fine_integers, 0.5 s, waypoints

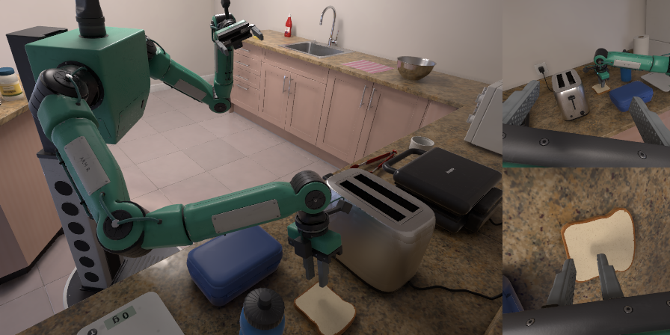R 731 -480 67, 20 -20 -96, 68 -67 28, 27. L 489 94 430, 44 -89 -11, -85 -38 -37, 110. Camera 601 -971 648, -5 84 -53, 99 9 5
73121,-48033,6700,26490,11094,1599,2658,48905,9417,42971,15062,-13818,17061,11000

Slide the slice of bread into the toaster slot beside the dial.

72712,-48115,5455,26490,11094,1605,2658,48916,9411,42969,15051,-13817,17075,11000
